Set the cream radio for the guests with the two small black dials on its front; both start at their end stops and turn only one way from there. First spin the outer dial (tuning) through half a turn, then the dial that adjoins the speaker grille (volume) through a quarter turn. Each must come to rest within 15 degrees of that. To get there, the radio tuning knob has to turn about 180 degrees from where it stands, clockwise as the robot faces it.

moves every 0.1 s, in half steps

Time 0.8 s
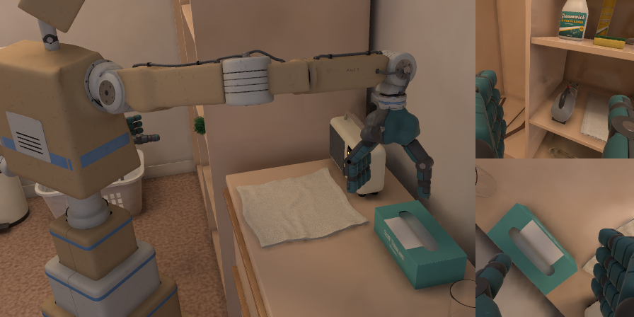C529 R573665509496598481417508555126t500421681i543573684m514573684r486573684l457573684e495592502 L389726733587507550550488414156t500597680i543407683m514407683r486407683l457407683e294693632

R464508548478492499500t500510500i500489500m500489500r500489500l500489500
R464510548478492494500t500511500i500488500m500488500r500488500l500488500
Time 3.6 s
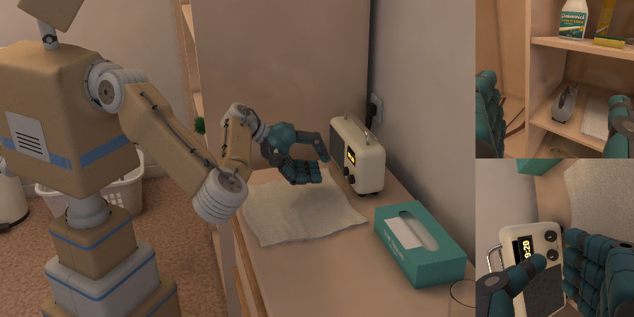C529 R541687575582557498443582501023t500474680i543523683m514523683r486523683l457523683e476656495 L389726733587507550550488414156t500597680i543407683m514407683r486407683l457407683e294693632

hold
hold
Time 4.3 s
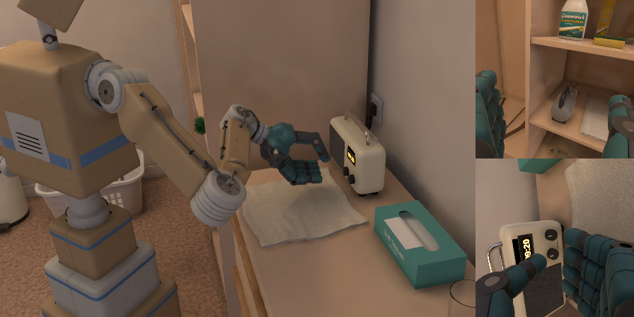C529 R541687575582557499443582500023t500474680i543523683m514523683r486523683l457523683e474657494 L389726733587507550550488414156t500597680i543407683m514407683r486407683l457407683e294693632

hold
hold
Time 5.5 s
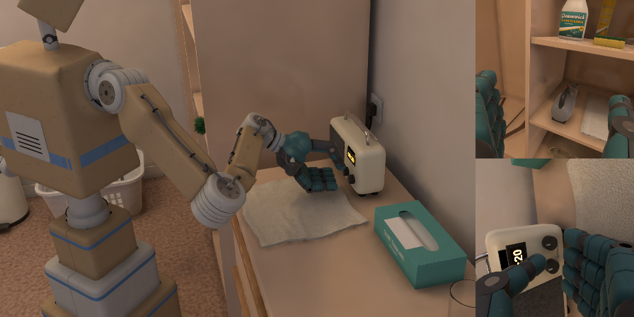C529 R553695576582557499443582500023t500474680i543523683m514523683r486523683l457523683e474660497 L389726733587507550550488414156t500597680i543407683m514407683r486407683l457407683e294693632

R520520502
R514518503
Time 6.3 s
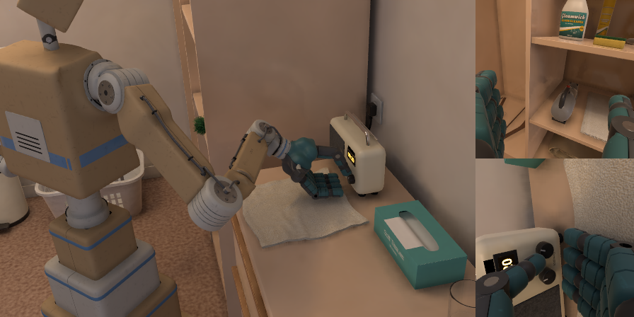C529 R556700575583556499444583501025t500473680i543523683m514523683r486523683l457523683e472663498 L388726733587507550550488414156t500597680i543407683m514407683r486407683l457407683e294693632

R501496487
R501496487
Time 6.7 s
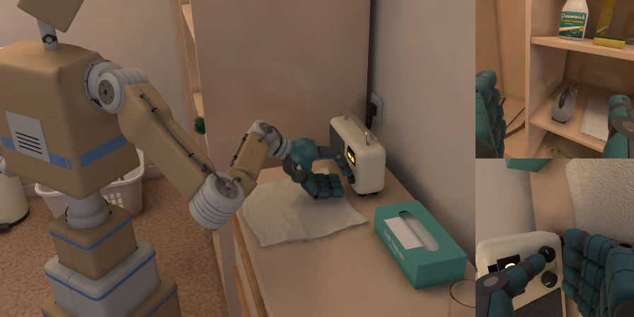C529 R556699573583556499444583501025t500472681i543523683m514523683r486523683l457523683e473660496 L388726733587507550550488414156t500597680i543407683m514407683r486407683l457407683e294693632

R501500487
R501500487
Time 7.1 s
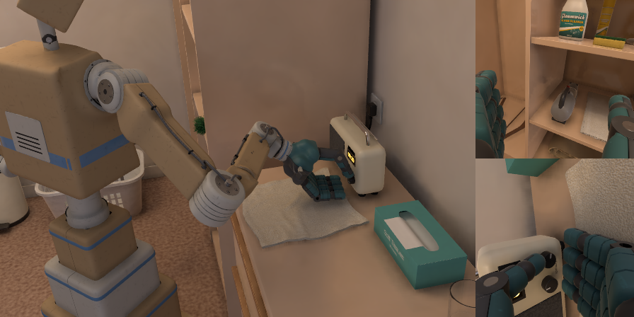C529 R557699570583556499444583501025t500472681i543523683m514523683r486523683l457523683e474657494 L388726733587507550550488414156t500597680i543407683m514407683r486407683l457407683e294693632

R501502487
R500504489
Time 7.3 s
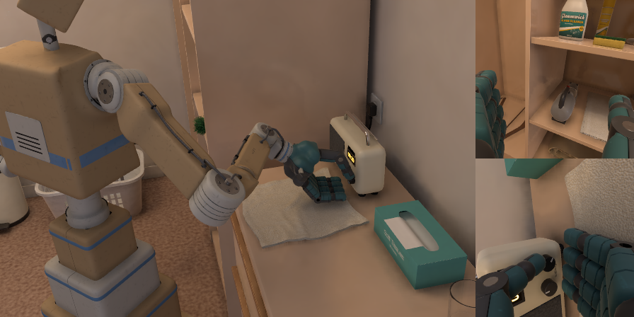C529 R557700569583556498444583501025t500472680i543523683m514523683r486523683l457523683e474656493 L389726733587507550550488414156t500597680i543407683m514407683r486407683l457407683e294693632

R500504489
R499502492t500503500
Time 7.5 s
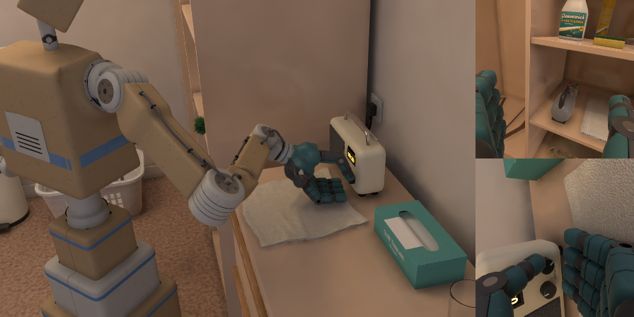C529 R557700568583556498444583501025t500472680i543523683m514523683r486523683l457523683e474655492 L389726733587507550550488414156t500597680i543407683m514407683r486407683l457407683e294693632

R500502494
R500496494
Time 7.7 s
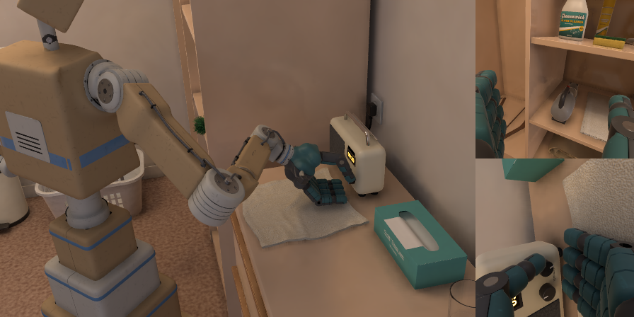C529 R557701567583556498444583501024t500473680i543523683m514523683r486523683l457523683e474654492 L389726733587507550550488414156t500597680i543407683m514407683r486407683l457407683e294693632

R498492494
R498484494
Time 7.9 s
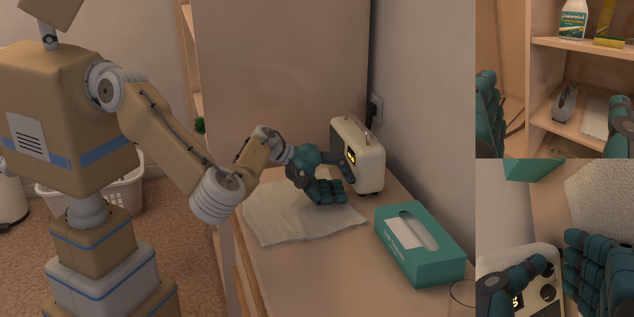C529 R557700567582557498444583501023t500474680i543523683m514523683r486523683l457523683e474653491 L389726733587507550550488414156t500597680i543407683m514407683r486407683l457407683e294693632

R496480495t500499500
R493474509
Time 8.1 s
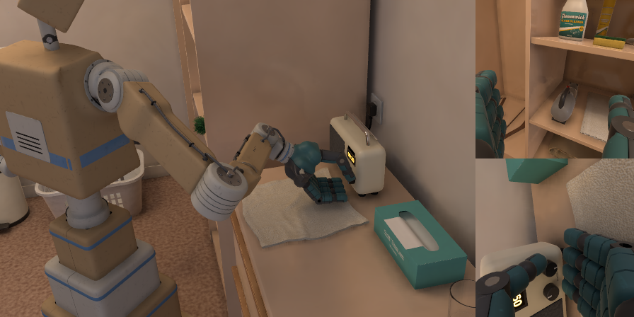C529 R557698566582557498443582501023t500474680i543523683m514523683r486523683l457523683e476650490 L389726733587507550550488414156t500597680i543407683m514407683r486407683l457407683e294693632

R490474528
R488480555
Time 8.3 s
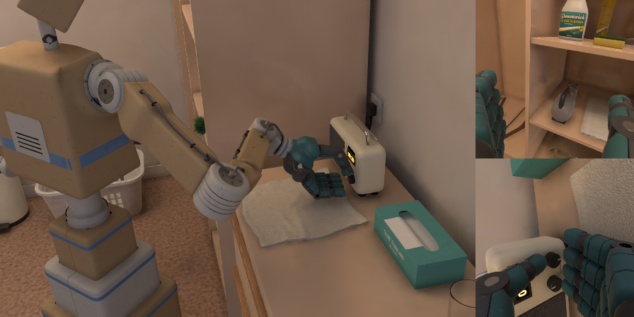C529 R556696570582557498443582501024t500474680i543523683m514523683r486523683l457523683e477651492 L388726733587507550550488414156t500597680i543407683m514407683r486407683l457407683e294693632

R488490570
R487498573
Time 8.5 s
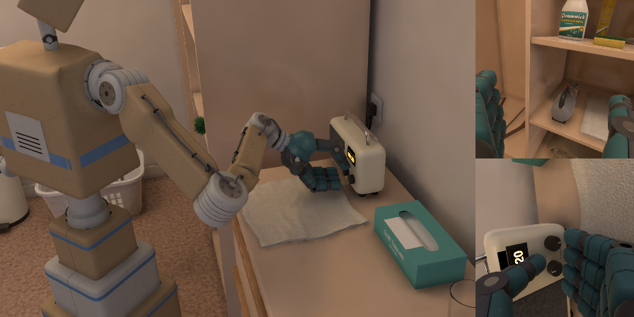C529 R555695579582557498443582501024t500473680i543523683m514523683r486523683l457523683e475661499 L389726733587507550550488414156t500597680i543407683m514407683r486407683l457407683e294693632

R489504561
R491502536
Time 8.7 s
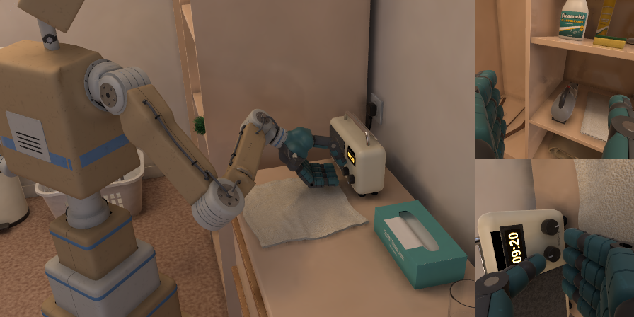C529 R554696585582557498443582501024t500473680i543523683m514523683r486523683l457523683e473671508 L389726733587507550550488414156t500597680i543407683m514407683r486407683l457407683e294693632

R496498510
hold
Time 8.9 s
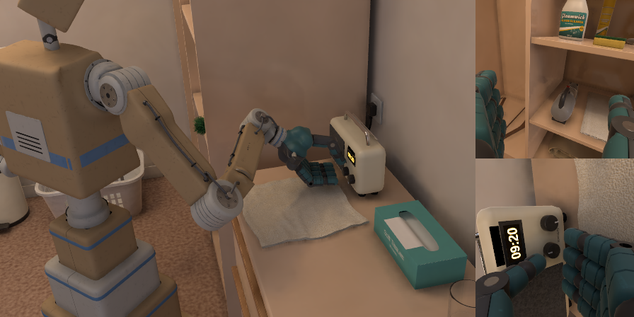C529 R554696586582557498443582501024t500473680i543523683m514523683r486523683l457523683e472673510 L389726733587507550550488414156t500597680i543407683m514407683r486407683l457407683e294693632

hold
R498504501
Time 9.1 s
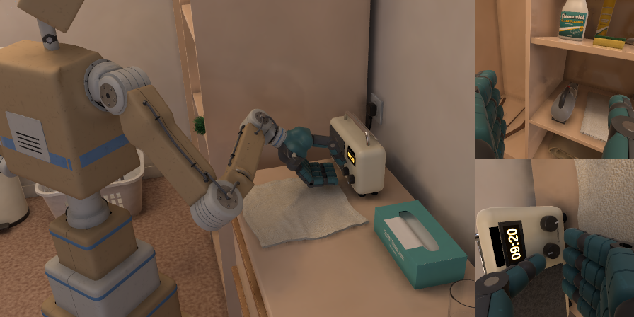C529 R554696586582557498443582501024t500473680i543523683m514523683r486523683l457523683e472673510 L388726732587507550550488414156t500597680i543407683m514407683r486407683l457407683e294693632

R497512503
R498512501
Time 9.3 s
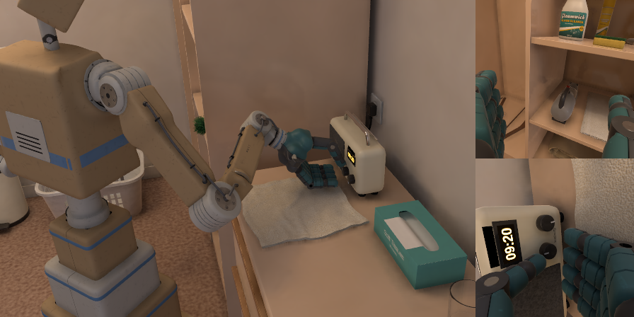C529 R554698586582557498443582501024t500473680i543523683m514523683r486523683l457523683e470674511 L388726733587507550550488414156t500597680i543407683m514407683r486407683l457407683e294693632

R500508496
R501502491
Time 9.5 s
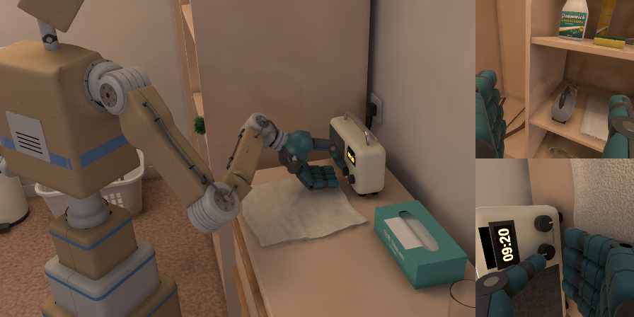C529 R554699586582557499443583501024t500473680i543523683m514523683r486523683l457523683e470675511 L388726733587507550550488414156t500597680i543407683m514407683r486407683l457407683e294693632

R499500487
R500498485
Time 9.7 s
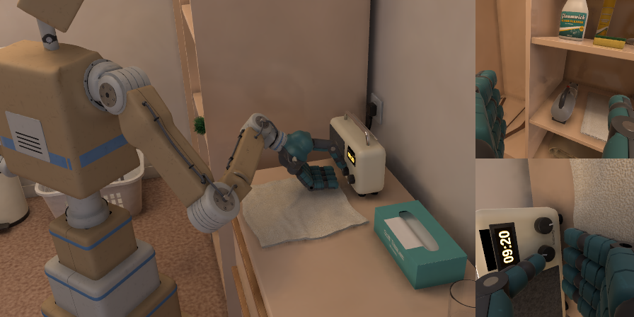C529 R554699585583556499444583501025t500472680i543523683m514523683r486523683l457523683e470674510 L388726733587507550550488414156t500597680i543407683m514407683r486407683l457407683e294693632

R501498487
R501500487
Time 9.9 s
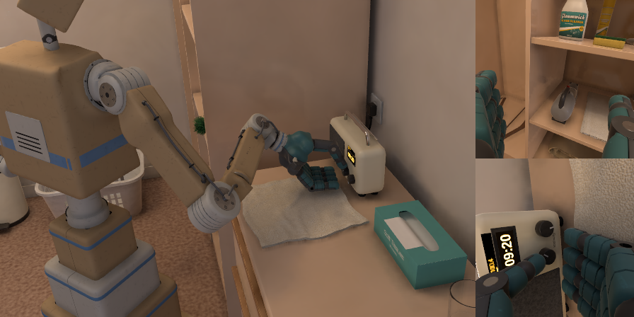C529 R555699584583556499444583501025t500472680i543523683m514523683r486523683l457523683e470673508 L388726733587507550550488414156t500597680i543407683m514407683r486407683l457407683e294693632

R501500487
R501502487t500502500
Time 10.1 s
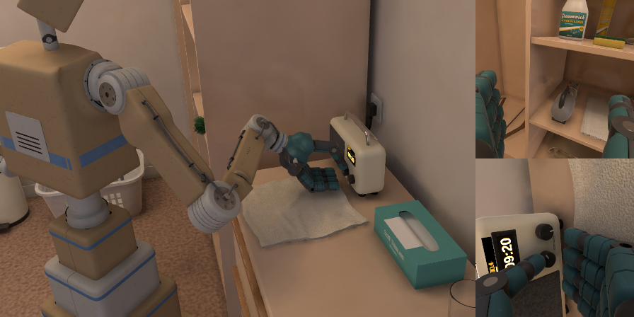C529 R555699582583556498444583501025t500472680i543523683m514523683r486523683l457523683e470671507 L388726733587507550550488414156t500597680i543407683m514407683r486407683l457407683e294693632

R500500489
R501496491
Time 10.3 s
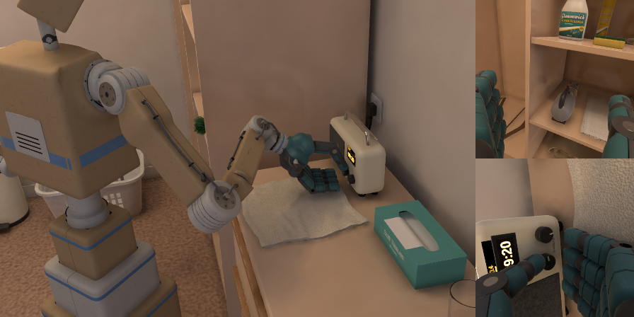C529 R555699581583556498444583501025t500472681i543523683m514523683r486523683l457523683e471671506 L388726733587507550550488414156t500597680i543407683m514407683r486407683l457407683e294693632

R500492494
R494484496t500503499
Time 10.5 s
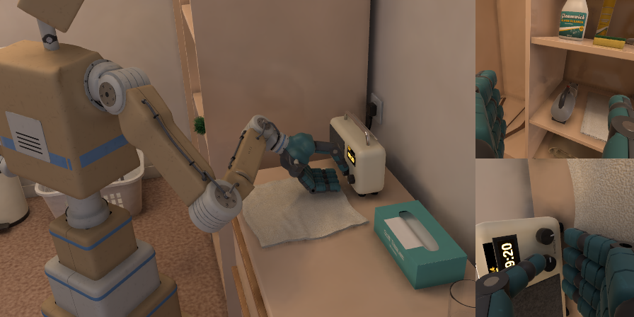C529 R555699581582557498443582501024t500473680i543523683m514523683r486523683l457523683e471669505 L389726733587507550550488414156t500597680i543407683m514407683r486407683l457407683e294693632

R488478498
R482478503t500501500
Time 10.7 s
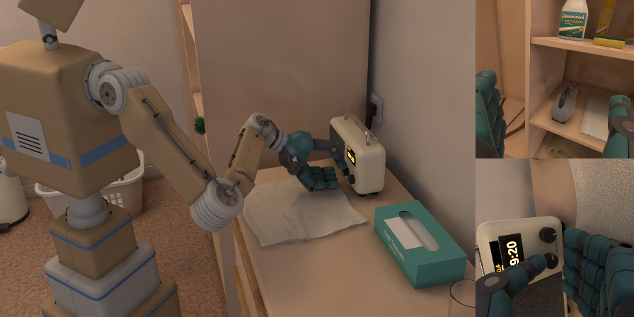C529 R554697581582557498443582501023t500474680i543523683m514523683r486523683l457523683e472668504 L389726733587507550550488414156t500597680i543407683m514407683r486407683l457407683e294693632

R480480509t500499500
R486486508
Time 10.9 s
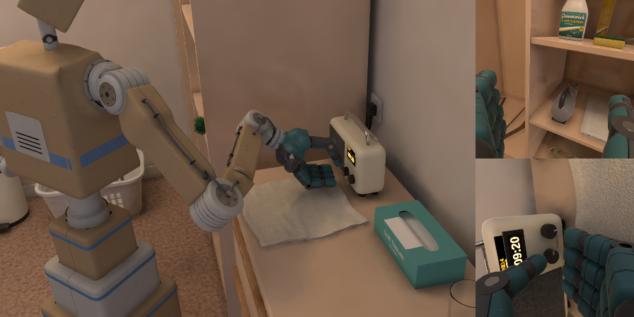C529 R552695582582557499443582501023t500474680i543523683m514523683r486523683l457523683e472669505 L389726733587507550550488414156t500597680i543407683m514407683r486407683l457407683e294693632

hold
hold
hold
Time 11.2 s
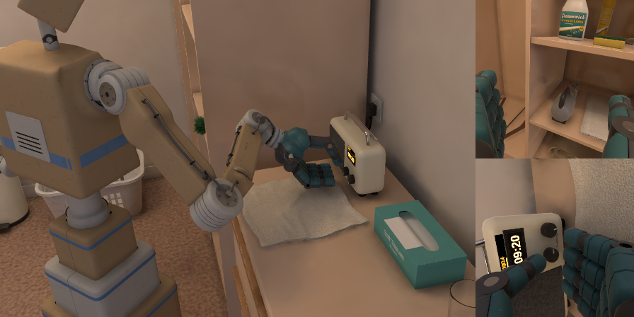C529 R552695582582557498443582501024t500474680i543523683m514523683r486523683l457523683e472669505 L389726733587507550550488414156t500597680i543407683m514407683r486407683l457407683e294693632

R486492497t500494500i500506500m500506500r500506500l500506500
R474486496t500488500i500512500m500512500r500512500l500512500
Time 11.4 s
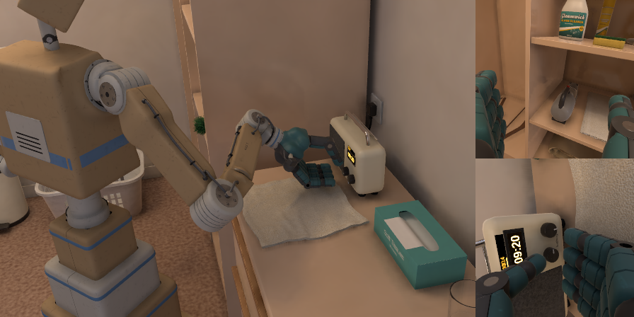C529 R551695582582557498443582501026t500473680i543524683m514524683r486524683l457524683e472669505 L389726733587507550550488414156t500597680i543407683m514407683r486407683l457407683e294693632

R465480493t500484500i500516500m500516500r500516500l500516500
R458478494t500481500i500518500m500518500r500518500l500518500
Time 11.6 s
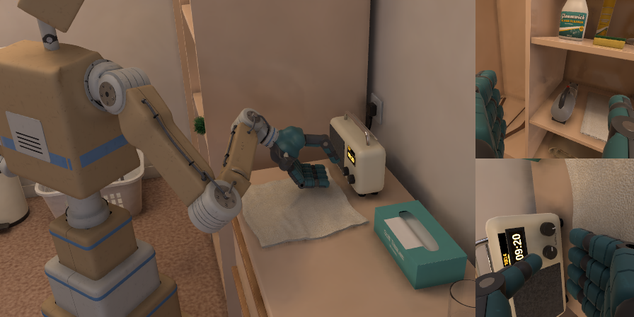C529 R547693581582557499443582501043t500465680i543534683m514534683r486534683l457534683e471669504 L389726733587507550550488414156t500597680i543407683m514407683r486407683l457407683e294693632

R456476495t500480500i500518500m500518500r500518500l500518500
R458476494t500484500i500513500m500513500r500513500l500513500
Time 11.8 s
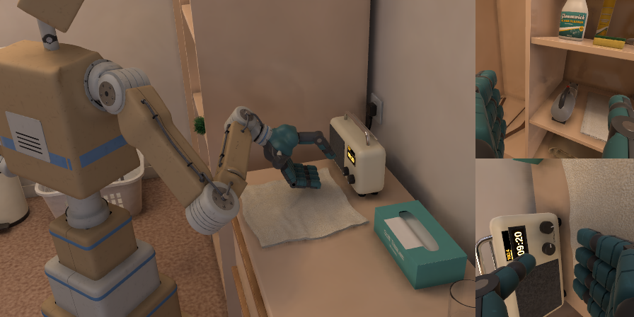C529 R543691581582557499443582501064t500455680i543545683m514545683r486545683l457545683e469669503 L388726733587507550550488414156t500597680i543407683m514407683r486407683l457407683e294693632

R458474494
R458474494
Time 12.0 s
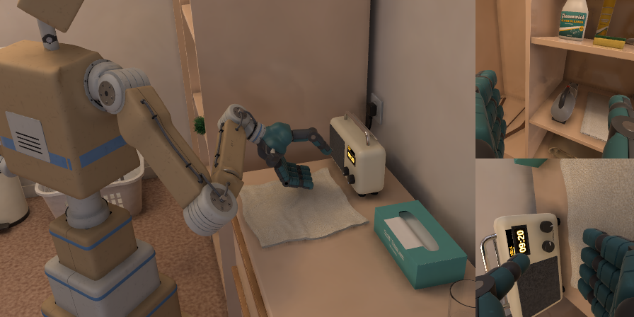C529 R538688580582557499443582501078t500447680i543551683m514551683r486551683l457551683e468670502 L389726733587507550550488414156t500597680i543407683m514407683r486407683l457407683e294693632

R458472494t500497500
R463474494
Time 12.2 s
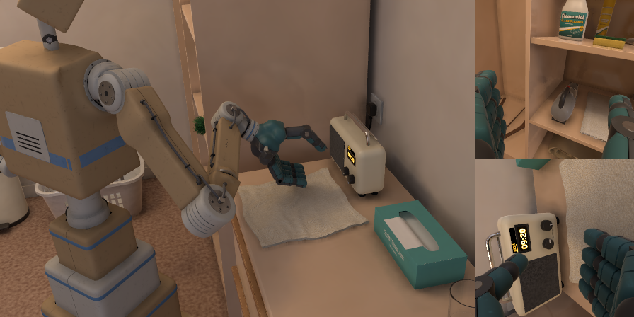C529 R535686580582557499443582501080t500446680i543552683m514552683r486552683l457552683e467671502 L389726733587507550550488414156t500597680i543407683m514407683r486407683l457407683e294693632

R470476495
R479480496
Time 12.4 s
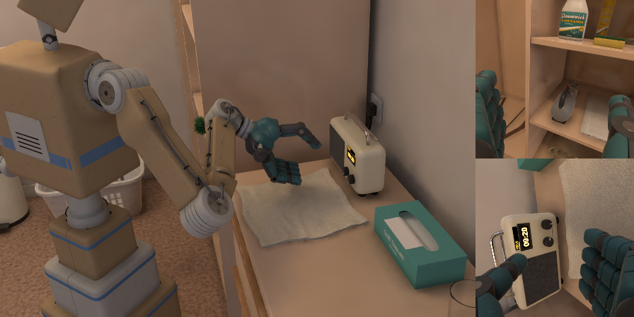C529 R530683579582557499443582501081t500445680i543552683m514552683r486552683l457552683e466671502 L388726733587507550550488414156t500597680i543407683m514407683r486407683l457407683e294693632

R488488497
hold
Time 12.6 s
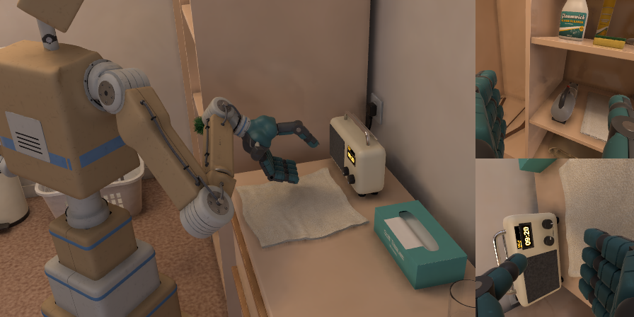C529 R529682579582557499443582501081t500445680i543552683m514552683r486552683l457552683e466671502 L388726733587507550550488414156t500597680i543407683m514407683r486407683l457407683e294693632

hold
hold
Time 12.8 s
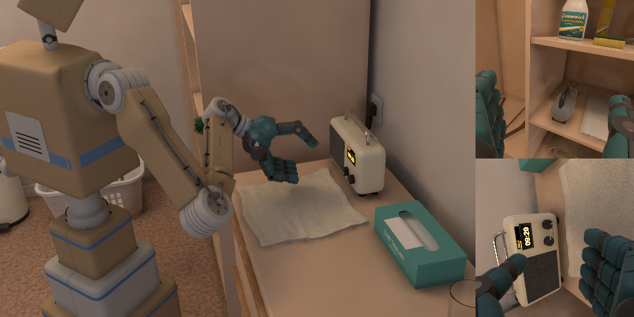C529 R529682579582557498443582501081t500445680i543552683m514552683r486552683l457552683e466672502 L389726733587507550550488414156t500597680i543407683m514407683r486407683l457407683e294693632

hold
hold
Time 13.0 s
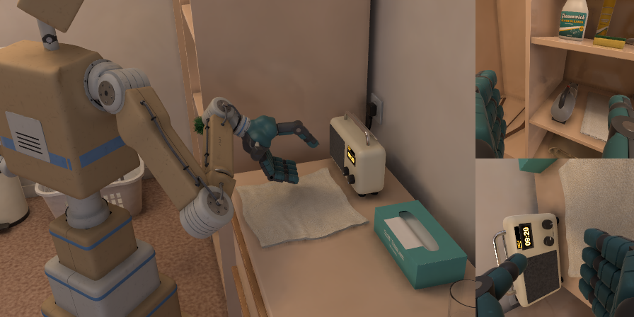C529 R529682579582557498443582501081t500445680i543552683m514552683r486552683l457552683e466672502 L389726733587507550550488414156t500597680i543407683m514407683r486407683l457407683e294693632

hold
hold
